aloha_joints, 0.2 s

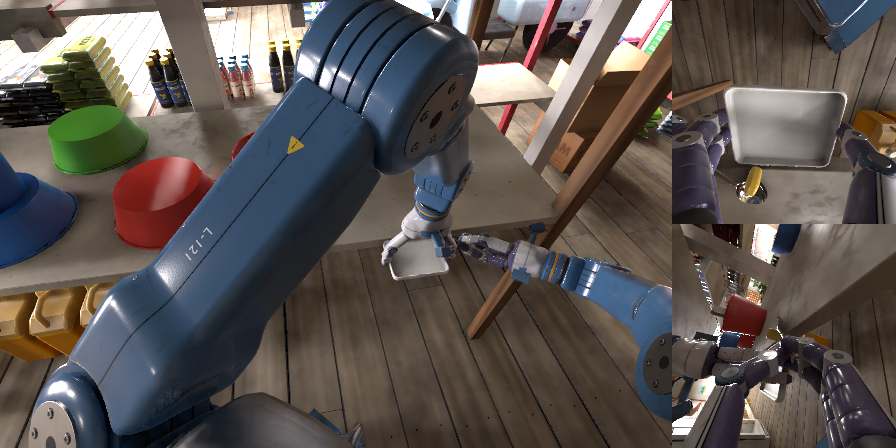R joints 94 -8 45 86 -78 24, 656 86 738, -3 98 -20, 44 -16 -89, 0, tips 0 -3 144, 12 4 145, -12 4 146. L joints 134 -13 93 11 -38 -45, 571 158 720, 3 3 -100, -70 71 0, 115, tips 0 66 146, 12 -66 147, -12 -66 148. Torso joints 528. Camera 139 47 1289, 53 40 -75, 59 -81 -1
[2.338, -0.222, 1.631, 0.197, -0.661, -0.784, 0.91, 0.000, 0.066, 0.146, 0.012, -0.066, 0.147, -0.012, -0.066, 0.148, 1.636, -0.143, 0.777, 1.502, -1.361, 0.413, 0.00, 0.000, -0.003, 0.144, 0.012, 0.004, 0.145, -0.012, 0.004, 0.146, 0.528]

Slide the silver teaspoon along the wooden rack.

[2.339, -0.223, 1.631, 0.196, -0.661, -0.784, 0.80, 0.000, 0.054, 0.149, 0.012, -0.056, 0.149, -0.012, -0.055, 0.150, 1.629, -0.139, 0.769, 1.485, -1.388, 0.412, 0.00, 0.000, -0.001, 0.143, 0.012, 0.003, 0.145, -0.012, 0.002, 0.145, 0.528]
